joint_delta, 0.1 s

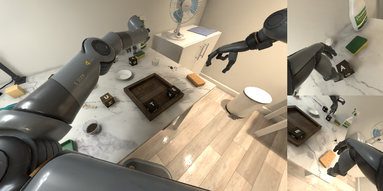R joints 89 81 -75 93 118 -61 -21, 635 -259 159, -1 0 -100, 65 76 -1, 64, tips 17 7 124, 27 87 125, 6 87 125, -13 40 67. L joints 97 26 -111 29 91 -69 74, 813 263 97, 0 0 -100, -67 -74 0, 68, tips 16 -5 123, 27 -89 125, 6 -89 124, -13 -40 67. Torso joints 440. Base. Head 13 50. Camera 126 17 441, 63 14 -76, 22 -98 0

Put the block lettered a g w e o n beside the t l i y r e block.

R500500500499500500499499t500500500i500500500m500500500r500500500 L498507497518493508515499t500500500i500500500m500501500r500500499 B500500500
